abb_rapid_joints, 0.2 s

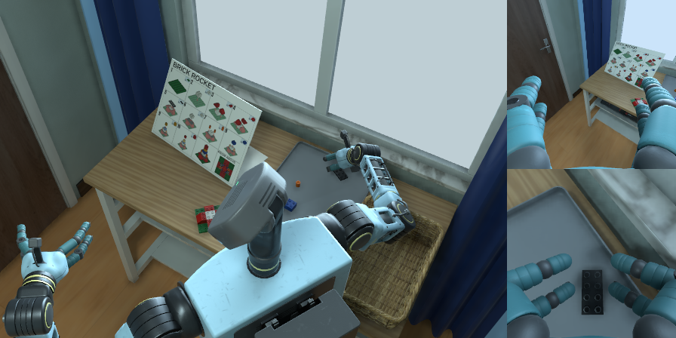R joints 1 48 10 67 64 -45 64, 510 -593 54, 64 -6 -76, -9 -100 0, 37, tips 19 -27 111, 19 27 111, -19 27 111, -19 -26 111. L joints 2 42 69 143 98 -93 88, 346 340 512, 87 -40 -27, -43 -90 -6, 112, tips 19 66 131, 19 -66 131, -19 -66 131, -19 66 131. Torso joints 772. Base. Camera -403 297 1467, 55 -33 -76, -51 -86 0
T_ROB_R: MoveAbsJ [0.9,48.0,9.6,67.3,63.7,-44.8,64.3], vmax, fine, tool0;
T_ROB_R: g_MoveTo 37.0;
T_ROB_R: Set_thumb [18.6,-26.6,111.2];
T_ROB_R: Set_index [18.6,26.6,110.9];
T_ROB_R: Set_middle [-18.6,26.6,111.2];
T_ROB_R: Set_ring [-18.6,-26.4,110.9];
T_ROB_L: MoveAbsJ [1.5,41.8,68.7,143.5,98.5,-92.7,88.3], vmax, fine, tool0;
T_ROB_L: g_MoveTo 111.7;
T_ROB_L: Set_thumb [18.6,66.1,131.0];
T_ROB_L: Set_index [18.6,-66.1,131.0];
T_ROB_L: Set_middle [-18.6,-66.1,131.0];
T_ROB_L: Set_ring [-18.6,66.1,131.0];
Set_torso [772.2];
Set_base [0.0,0.0,0.0];

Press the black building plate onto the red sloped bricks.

T_ROB_R: MoveAbsJ [1.3,47.9,9.4,66.9,63.8,-44.9,64.0], vmax, fine, tool0;
T_ROB_R: g_MoveTo 37.2;
T_ROB_R: Set_thumb [18.6,-26.5,110.8];
T_ROB_R: Set_index [18.6,27.3,111.0];
T_ROB_R: Set_middle [-18.6,27.1,110.9];
T_ROB_R: Set_ring [-18.6,-26.6,111.0];
T_ROB_L: MoveAbsJ [1.5,41.8,68.6,143.4,98.4,-92.6,88.3], vmax, fine, tool0;
Set_base [0.2,0.1,0.0];
